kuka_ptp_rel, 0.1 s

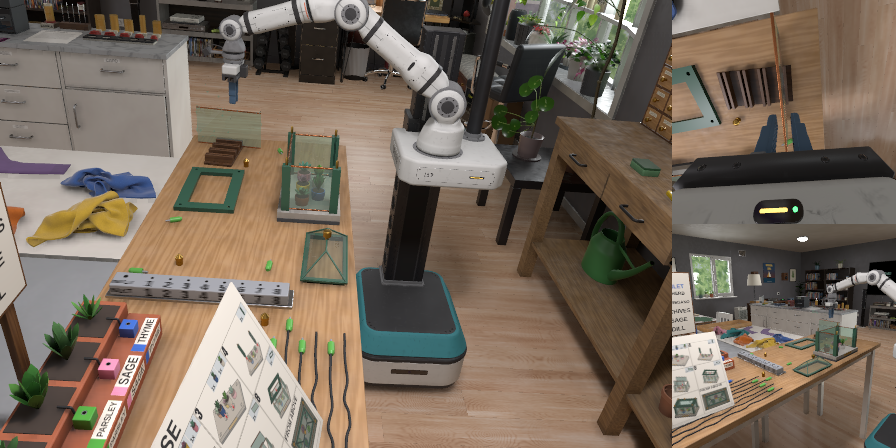R joints 98 48 60 0 71 -2, -32 -682 175, -1 -1 -100, -100 10 1, 18. Torso joints 534. Base. Camera 1712 -427 733, -86 6 -50, 2 100 8

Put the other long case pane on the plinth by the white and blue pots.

PTP_REL {A1 -0.17, A2 0.56, A3 0.95, A4 -0.42, A5 -1.62, A6 -0.11}
